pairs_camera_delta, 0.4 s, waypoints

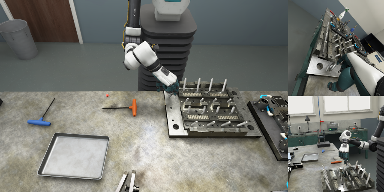R 109 -23 845, 2 73 69, 94 23 -27, 43, tips 15 7 125, 15 87 125, 6 43 74, -9 40 66, -21 39 59. Camera 686, 5 -66 -75

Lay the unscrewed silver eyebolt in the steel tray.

position x=+18 y=-5 z=+6 rotation rx=-2.2 ry=+0.0 rz=-2.4 grip=-1 thumb thumb_x=+0 thumb_y=+0 thumb_z=+0 index index_x=+0 index_y=+0 index_z=+1 middle middle_x=+0 middle_y=+0 middle_z=+0 ring ring_x=+0 ring_y=+0 ring_z=+0 little little_x=-1 little_y=+0 little_z=-2
